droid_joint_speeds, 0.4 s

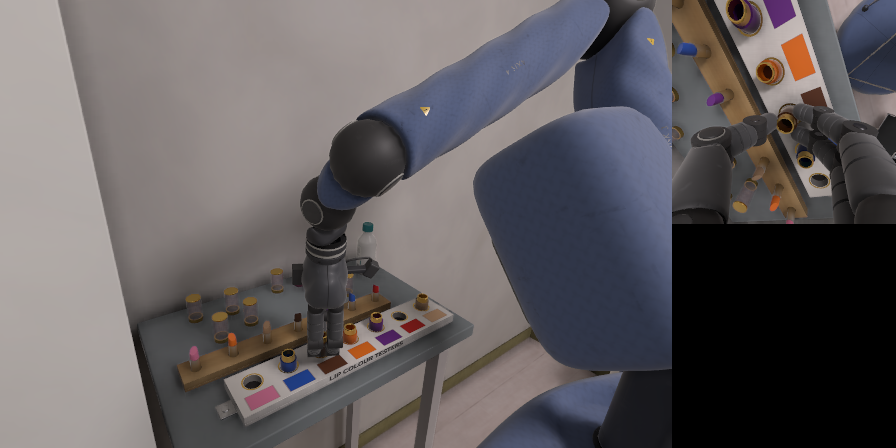R joints 148 14 -103 132 -60 34 47, 464 59 55, 19 -4 -98, -94 29 -20, 16, tips 0 -18 176, 15 20 178, -15 20 178. Torso joints 316. Base. Camera -24 258 469, 85 -39 -37, -41 -91 2

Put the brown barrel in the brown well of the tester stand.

[-0.03, -0.01, -0.01, 0.02, 0.00, -0.05, 0.02, 0.99, 0.000, 0.000, 0.000, 0.000, 0.000, 0.000, 0.000, 0.000, 0.000, 0.000, 0.000, 0.000, 0.000]
